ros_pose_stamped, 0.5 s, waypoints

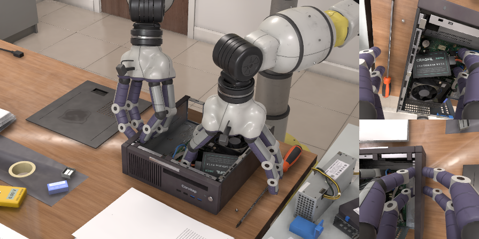R 998 122 81, 30 22 -93, 10 -98 -19, 10, tips 29 -18 233, 29 18 233, -29 21 233, -29 -7 233. L 944 369 44, -8 -1 -100, 31 -95 -2, 202, tips 29 116 235, 29 -115 234, -29 -116 235, -29 116 234. Camera 1924 924 930, -67 -50 -55, -61 79 2
right_pose: {position: {x: 0.9984, y: 0.1220, z: 0.0812}, orientation: {x: -0.982, y: -0.037, z: -0.156, w: 0.104}}
right_gripper: {position: 0.0104}
right_thumb: {thumb_x: 0.0294, thumb_y: -0.0176, thumb_z: 0.2332}
right_index: {index_x: 0.0295, index_y: 0.0183, index_z: 0.2325}
right_middle: {middle_x: -0.0295, middle_y: 0.0205, middle_z: 0.2326}
right_ring: {ring_x: -0.0295, ring_y: -0.0067, ring_z: 0.2326}
left_pose: {position: {x: 0.9435, y: 0.3685, z: 0.0441}, orientation: {x: -0.987, y: -0.158, z: 0.039, w: 0.003}}
left_gripper: {position: 0.2017}
left_thumb: {thumb_x: 0.0294, thumb_y: 0.1160, thumb_z: 0.2346}
left_index: {index_x: 0.0295, index_y: -0.1152, index_z: 0.2345}
left_middle: {middle_x: -0.0295, middle_y: -0.1156, middle_z: 0.2349}
left_ring: {ring_x: -0.0295, ring_y: 0.1162, ring_z: 0.2338}

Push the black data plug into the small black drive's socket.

right_pose: {position: {x: 0.9987, y: 0.1230, z: 0.0838}, orientation: {x: -0.980, y: -0.034, z: -0.158, w: 0.113}}
right_gripper: {position: 0.0000}
right_thumb: {thumb_x: 0.0293, thumb_y: 0.0172, thumb_z: 0.2135}
right_index: {index_x: 0.0305, index_y: -0.0200, index_z: 0.2134}
right_middle: {middle_x: -0.0285, middle_y: -0.0155, middle_z: 0.2146}
right_ring: {ring_x: -0.0285, ring_y: 0.0173, ring_z: 0.2215}
left_pose: {position: {x: 0.9411, y: 0.3719, z: 0.0449}, orientation: {x: -0.987, y: -0.158, z: 0.040, w: 0.002}}
left_gripper: {position: 0.2015}
left_thumb: {thumb_x: 0.0294, thumb_y: 0.1156, thumb_z: 0.2349}
left_index: {index_x: 0.0295, index_y: -0.1151, index_z: 0.2345}
left_middle: {middle_x: -0.0295, middle_y: -0.1157, middle_z: 0.2352}
left_ring: {ring_x: -0.0295, ring_y: 0.1172, ring_z: 0.2334}
